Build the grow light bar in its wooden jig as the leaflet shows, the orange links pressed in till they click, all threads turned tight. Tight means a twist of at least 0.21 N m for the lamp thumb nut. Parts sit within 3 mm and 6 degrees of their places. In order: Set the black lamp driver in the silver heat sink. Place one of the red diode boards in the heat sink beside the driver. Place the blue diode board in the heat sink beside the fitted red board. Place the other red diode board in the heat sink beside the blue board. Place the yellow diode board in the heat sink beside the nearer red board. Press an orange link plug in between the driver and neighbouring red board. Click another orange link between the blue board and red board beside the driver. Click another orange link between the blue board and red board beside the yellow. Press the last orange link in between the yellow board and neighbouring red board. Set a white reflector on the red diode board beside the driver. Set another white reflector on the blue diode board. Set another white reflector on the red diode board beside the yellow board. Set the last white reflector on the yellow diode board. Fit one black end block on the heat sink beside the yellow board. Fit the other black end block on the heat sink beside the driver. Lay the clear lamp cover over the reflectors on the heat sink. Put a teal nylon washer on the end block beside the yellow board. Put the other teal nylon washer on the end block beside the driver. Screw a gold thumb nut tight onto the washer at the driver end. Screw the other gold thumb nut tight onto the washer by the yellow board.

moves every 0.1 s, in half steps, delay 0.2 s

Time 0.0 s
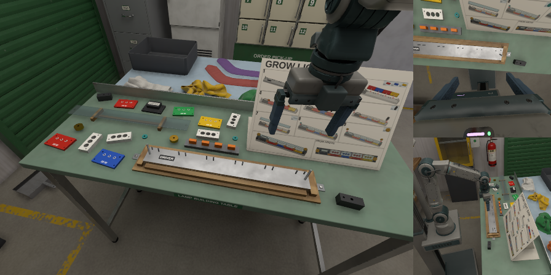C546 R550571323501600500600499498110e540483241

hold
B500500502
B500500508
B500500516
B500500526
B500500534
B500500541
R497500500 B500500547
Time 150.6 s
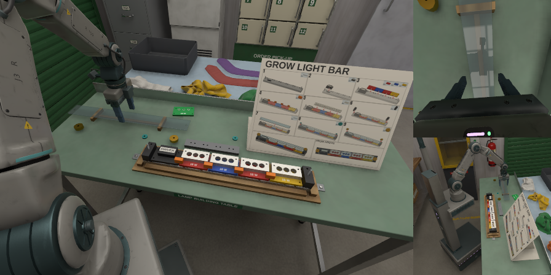C546 R423623400500600500518500598074e422508333

hold
R500500500
R501500501500500500473
hold
R500500500
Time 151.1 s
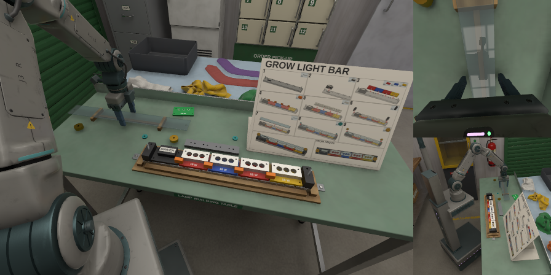C546 R423626400500600500518500598074e422509334

hold
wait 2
R501490499
R504476496
R518450487
R537430475
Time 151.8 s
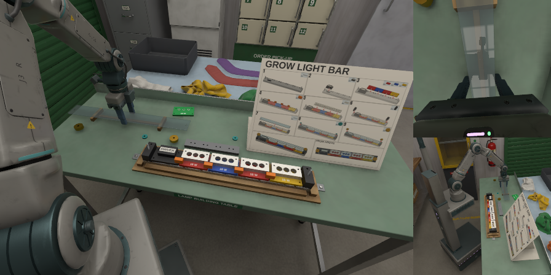C546 R423626400500600500518500598057e422509334

R562426458
R582436444
R596458435
R602478430e538468451
R605492427e534474458
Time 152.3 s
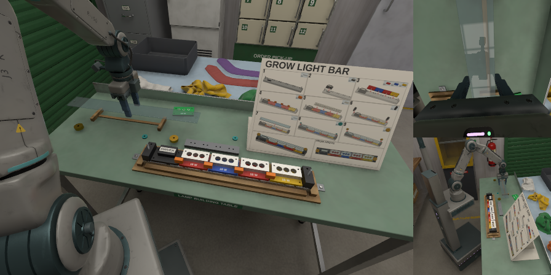C546 R436610391500600500518500598057e430498322

R605498427
R608500427
R606500428
R605498427
R605498427
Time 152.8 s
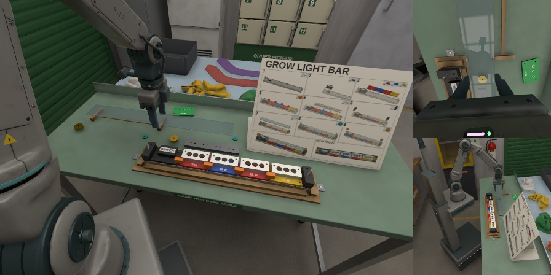C546 R464607372500600500518500598057e441491310

R605498427
R606498428
R605498430
R601500431
R585504441
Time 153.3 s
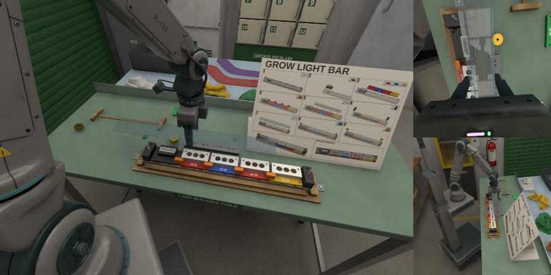C546 R493607353500600500518500598057e451489304

R565508455
R540512472
R520514486
R509510494
hold
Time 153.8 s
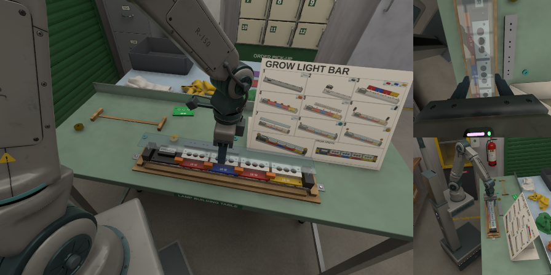C546 R513609340500600500518500598057e460490304

hold
R499500501
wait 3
R500500500
R499502501
R499506501
R499508501
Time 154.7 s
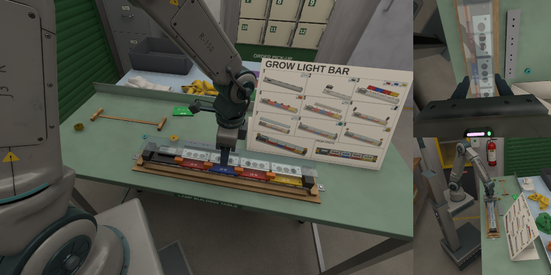C546 R514610339500600500518500598057e461491305

R500510500
R500510500
R497512500
R500512500501500501500
R500510500
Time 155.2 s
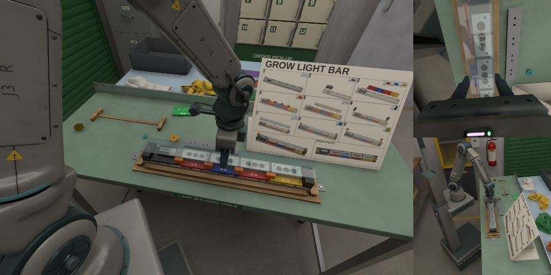C546 R514613339500600500518500598057e462492307

R500510500
R500510500
R500510500
hold
R500502500
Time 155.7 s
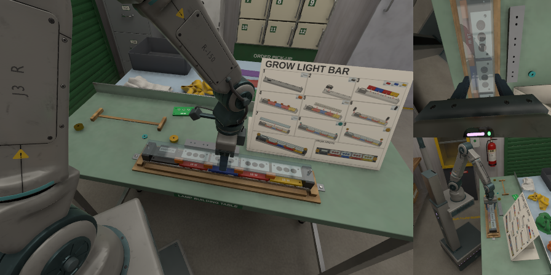C546 R514616339500600500518500598057e464493308

hold
hold
R500500500500500500511
hold
hold
hold
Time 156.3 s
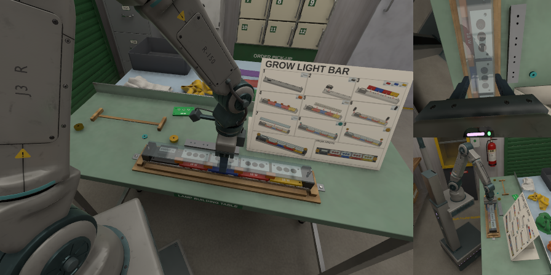C546 R514617339500600500518500598068e464493309

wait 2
R500490500
R500480500
R500472503
R501470510
R511478528e491504511
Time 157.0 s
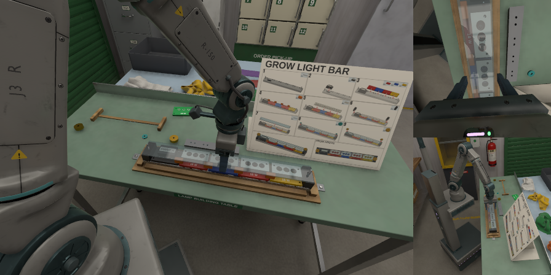C546 R514614339500600500518500598068e463492308

R521488550
R528498576
R535504592500500500468
R538516601
R538528601
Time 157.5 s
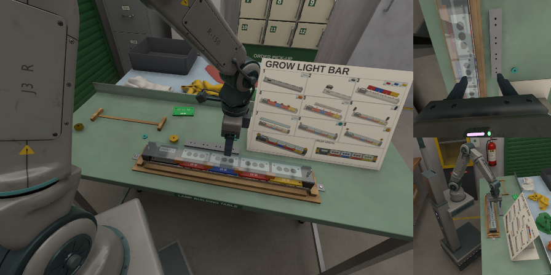C546 R519610352500600500518500598068e463495312

R532538584
R524544561
R514536537
R507524518
R501512507
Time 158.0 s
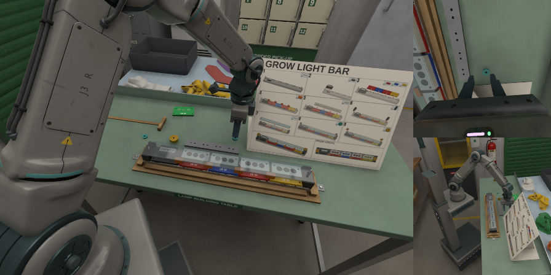C546 R527619374500600499518501598036e470508329

R501504501
hold
hold
hold
R500502500
R500506500
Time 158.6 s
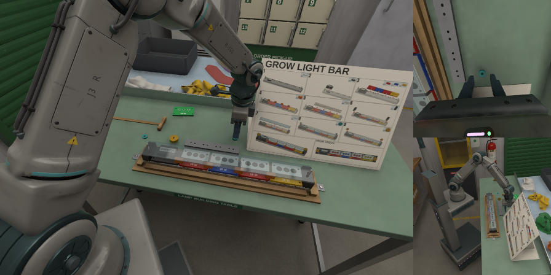C546 R527621376500600500518500598036e472511332

R500516500
R500524500501500499500
R501528501
R500526500
R500518500
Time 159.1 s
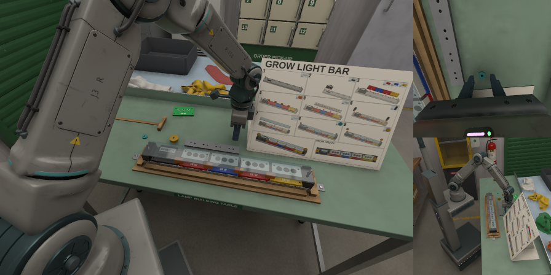C546 R527625376500600501518499598036e473512333

R500510500
R500504500
hold
R500500500500500500473
hold
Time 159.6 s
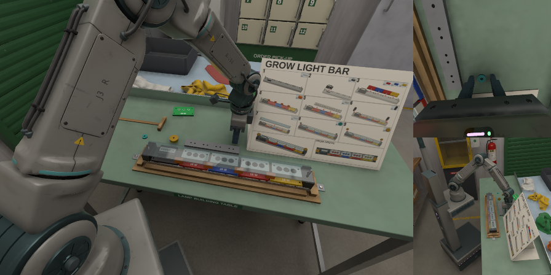C546 R527629376500600501518499598036e474514334

hold
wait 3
R499494499
R497484497
R493464487e480478489
R490448473500502500500e472464474
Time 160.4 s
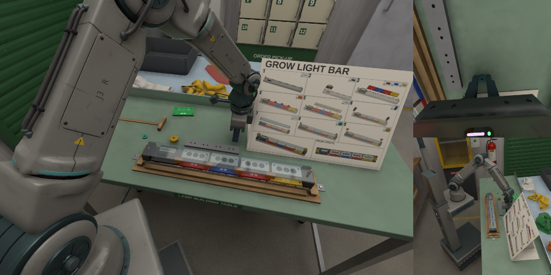C546 R527628376500600501518499598019e474514334

R497434449500508497500e475450455
R512430424500512497500e480448441
R538434411500518500500
R564444408499524501500
R584464414499528501500
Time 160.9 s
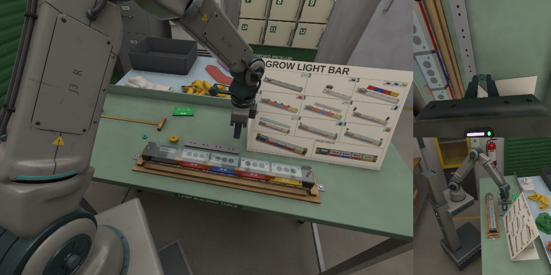C546 R527614365502600501523498597019e468503324

R592482420500528500500
R596494424500528500500
R599498424500528500500
R598502431500528500500
R592504439500526500500e559536500
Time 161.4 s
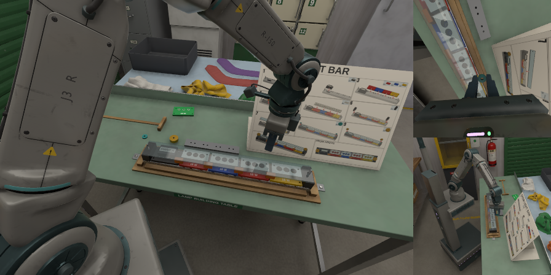C546 R549605343501600501546499589019e478502316

R574506455500520500500e549534502
R551508469500514500500e537526500
R530510482500508500500
R514512492
R504510499
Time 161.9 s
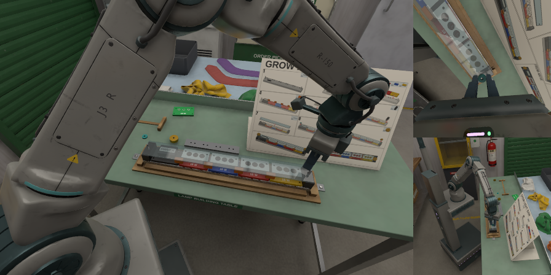C546 R571607329500600500563499577019e492511316

R500506500
R500502500
hold
hold
hold
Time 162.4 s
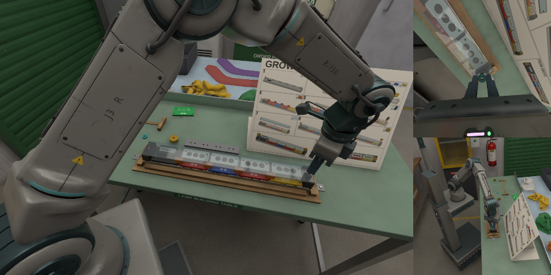C546 R573609328500600500564499577019e494512316

R500500500500502500500
R499504501
R499506501
R499506501
R500504500
R500504500
R500504500
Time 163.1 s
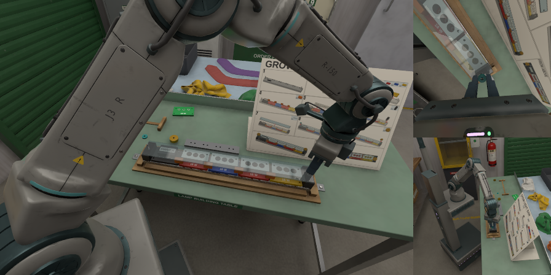C546 R573610328500600500565499576019e494513316

R499504499
R500508500
R500510500
R500510500
R499510499
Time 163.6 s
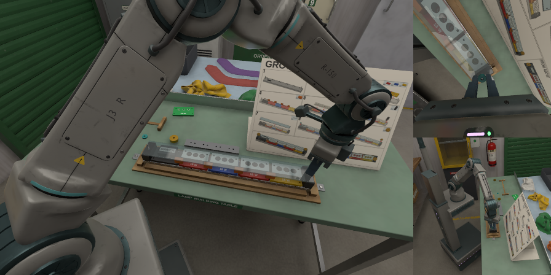C546 R573611328500600500565499576019e495513316

R500510500
R500510500
R500508500
hold
hold
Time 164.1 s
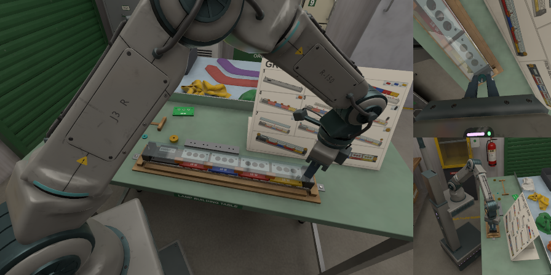C546 R573614328500600500565499576019e496514317

R500500500
hold
hold
hold
R500500500500500500511
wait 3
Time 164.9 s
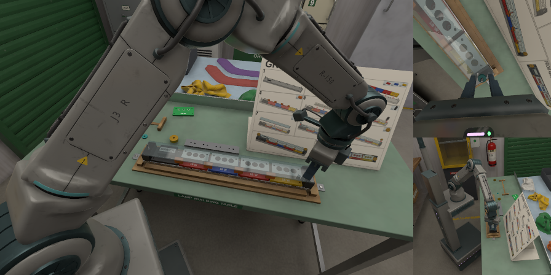C546 R573614328500600500565499576030e496514317

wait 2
R496490501
R489478503
R470468510500496500500
R449466520500494500500
R424472531500492500500
R402484538500488500506
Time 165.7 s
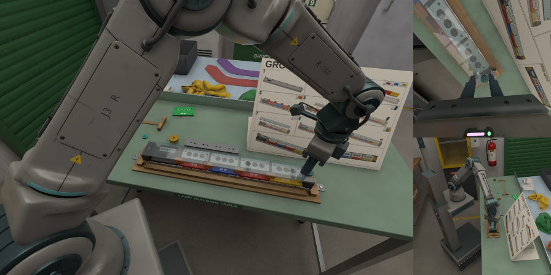C546 R569609329500600501564499577030e493511316

R390492545500486500500
R382498546500486500500
R382500546499486501500
R382500546499486501500
R382498546499486501500
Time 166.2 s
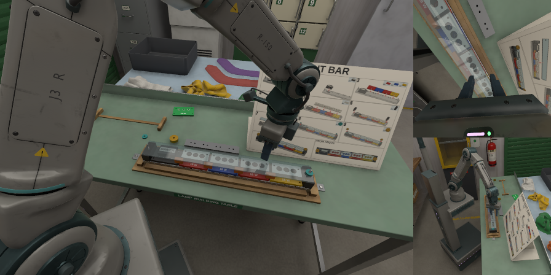C546 R541606340501600501554499584036e474499314

R381498545501486501500
R381500545501488501500e441480486
R382500546499488501500
R381500548499486501500
R382500546500486500500
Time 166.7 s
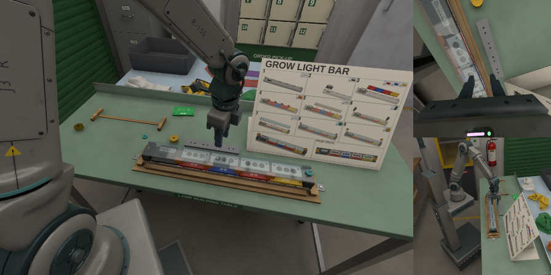C546 R509606352501600501544499590036e457492309

R382500546500486500500
R381500548501486501500
R382504546500486503500
R384510545499486501500
R385526546500486500500
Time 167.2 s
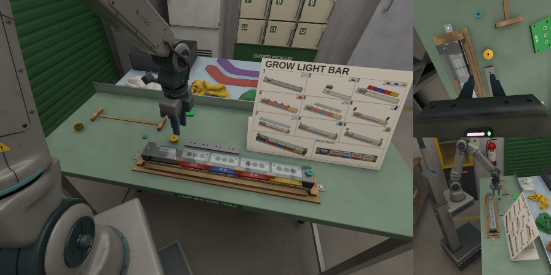C546 R477606364501600501531499595036e445489306

R390542545500486500500
R407552536501490501500
R429554528501492501500
R458542517
R477528508500498500500
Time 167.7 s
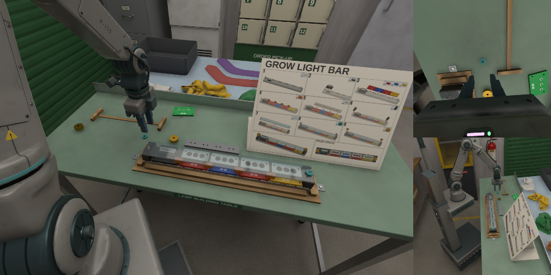C546 R448616374500600500520500598036e436493314

R492514503
hold
hold
R500500500
hold
hold
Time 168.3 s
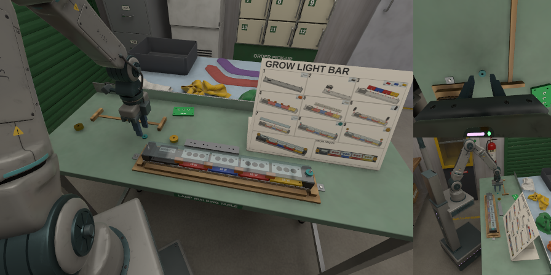C546 R444621376500600500519500598036e433496320

hold
R500502500
R500506500
R501516501499498501500
R501524501
R503528500
R501526499
R500518500
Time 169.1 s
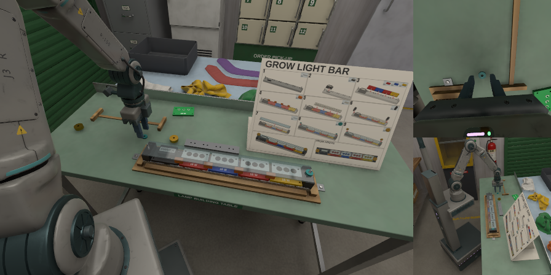C546 R444625376500600500518500598036e433498322

R499508501
R500502500
hold
R500500500500500500474
R500500500
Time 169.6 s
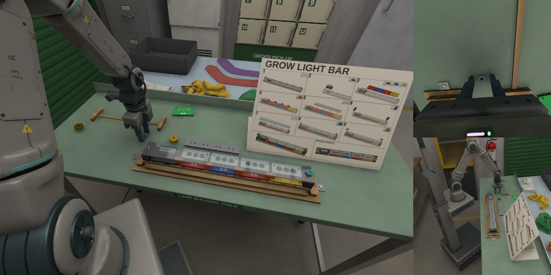C546 R444629376500600500518500598036e433500325

hold
hold
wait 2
R500492500e493496493
R501480499e493490484
R504458490
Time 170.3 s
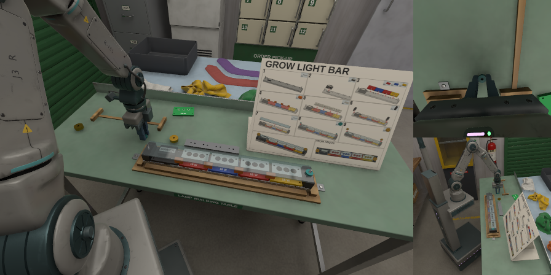C546 R444629376500600500518500598018e433500325

R510436476
R520422452
R530420431
R536438417
R536460414
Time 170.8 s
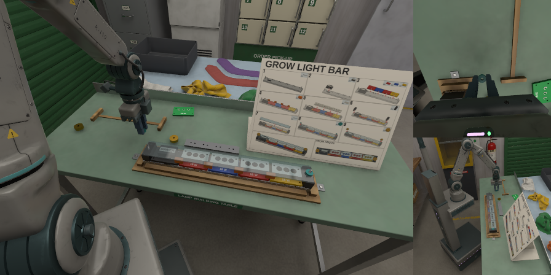C546 R446616371500600500518500598018e434492313

R530484428
R523500449
R513512473
R507514487
R501510496
